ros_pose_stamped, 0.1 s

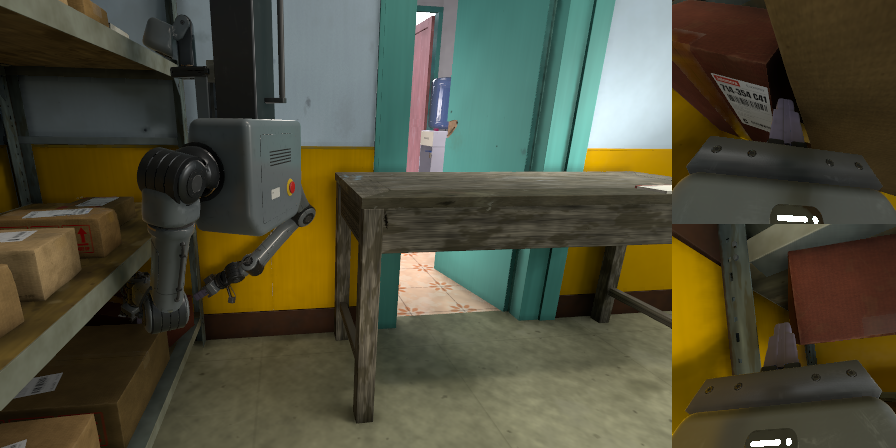R 436 -325 125, 82 8 -57, -11 99 -3, 0. L 496 -60 145, 42 -28 -86, 11 96 -26, 0. Base. Camera -471 882 827, 25 -93 -26, -97 -26 2
right_pose: {position: {x: 0.4362, y: -0.3252, z: 0.1246}, orientation: {x: -0.057, y: 0.885, z: 0.015, w: 0.462}}
right_gripper: {position: 0.0000}
left_pose: {position: {x: 0.4960, y: -0.0605, z: 0.1455}, orientation: {x: 0.026, y: 0.964, z: -0.139, w: 0.223}}
left_gripper: {position: 0.0000}
base: {forward: 0.0000, left: 0.0000, turn_left: 0.000}

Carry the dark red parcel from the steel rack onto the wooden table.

right_pose: {position: {x: 0.4438, y: -0.3275, z: 0.1180}, orientation: {x: -0.068, y: 0.862, z: 0.053, w: 0.500}}
right_gripper: {position: 0.0011}
left_pose: {position: {x: 0.5018, y: -0.0620, z: 0.1380}, orientation: {x: 0.023, y: 0.964, z: -0.140, w: 0.225}}
left_gripper: {position: 0.0003}
base: {forward: -0.0002, left: 0.0001, turn_left: 0.000}
